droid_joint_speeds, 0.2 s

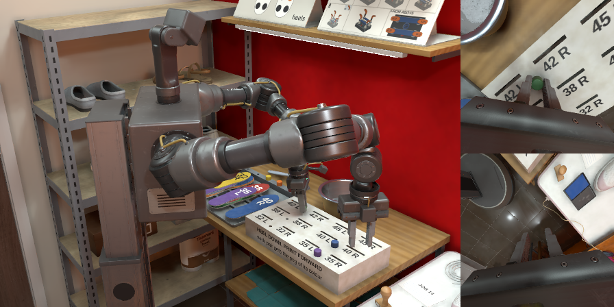R joints 119 36 -122 110 -68 17 -109, 504 -280 1025, 0 0 -100, 100 0 0, 32. L joints 82 39 -104 111 -69 -19 -41, 478 246 837, 13 -5 -99, -36 -93 0, 22. Torso joints 754. Base. Camera 121 -1336 1722, 6 92 -39, 100 -8 -4

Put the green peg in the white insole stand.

[0.00, 0.00, 0.00, 0.00, 0.00, 0.00, 0.00, 0.71, -0.04, 0.00, -0.01, -0.04, 0.04, -0.03, -0.05, 0.87, 0.000, 0.000, 0.000, 0.00]
